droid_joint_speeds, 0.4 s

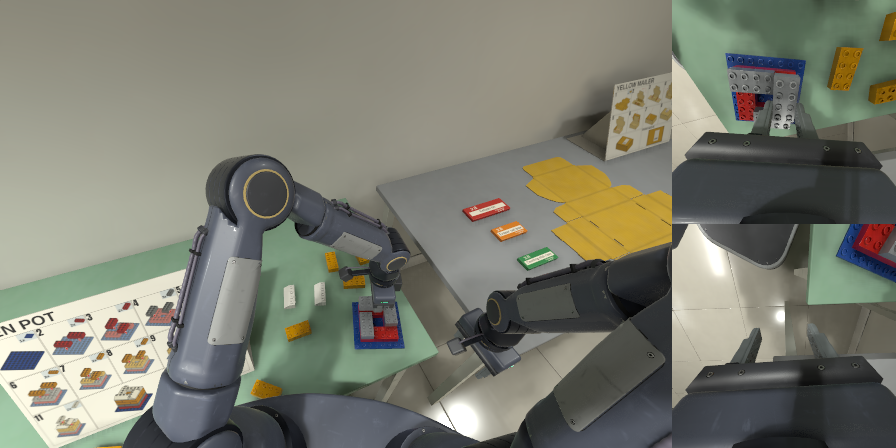R joints -17 21 -34 137 -22 21 66, 290 -263 90, 0 0 -100, 86 50 0, 66. L joints -25 58 14 95 -41 47 -16, 413 -62 71, 0 0 -100, 99 11 0, 30. Torso joints 507. Base. Camera 51 7 759, 67 7 -74, 10 -99 0

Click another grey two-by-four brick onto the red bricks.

[0.00, 0.00, 0.00, 0.00, 0.00, 0.00, 0.00, 0.40, -0.01, 0.08, -0.04, 0.00, -0.04, -0.08, 0.04, 1.00, 0.000, 0.000, 0.000, 0.000]
